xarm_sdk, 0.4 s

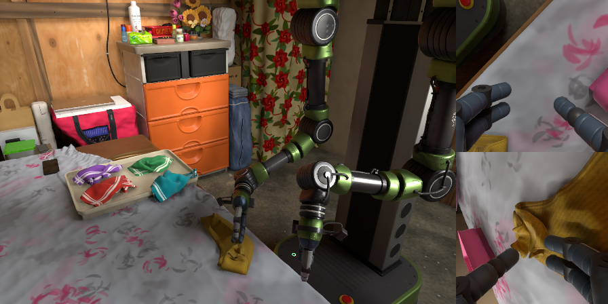R 471 -88 525, 52 58 -62, -42 -46 -78, 26, tips 0 -22 145, 12 21 147, -12 21 147. L 430 170 592, 0 0 -100, 74 67 0, 45, tips 0 32 146, 12 -30 146, -12 -30 147. Base. Camera 919 585 1192, -48 -77 -41, -85 53 0
right.set_servo_cartesian([470.8, -87.7, 525.1, -128.6, 0.0, -42.0])
right.set_gripper_position(178)
right.move_thumb(0.0, -22.2, 145.2)
right.move_index(11.5, 21.1, 146.9)
right.move_middle(-11.5, 21.4, 146.5)
left.set_servo_cartesian([429.8, 169.7, 592.1, -179.9, 0.0, 132.3])
left.set_gripper_position(300)
left.move_thumb(0.0, 31.7, 145.6)
left.move_index(11.5, -29.8, 146.3)
left.move_middle(-11.5, -30.2, 146.5)
base.move(0.0, 0.0, 0.0)

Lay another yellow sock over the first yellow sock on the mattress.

right.set_servo_cartesian([464.6, -95.7, 543.7, -138.0, -0.2, -42.6])
right.set_gripper_position(177)
right.move_thumb(0.0, -21.9, 145.1)
right.move_index(11.5, 21.3, 147.0)
right.move_middle(-11.5, 21.0, 147.1)
left.set_servo_cartesian([430.0, 169.9, 592.0, -179.9, 0.0, 132.3])
left.set_gripper_position(304)
left.move_thumb(0.0, 31.8, 145.5)
left.move_index(11.5, -29.9, 146.2)
left.move_middle(-11.5, -31.1, 145.9)
base.move(0.1, 0.0, 0.0)
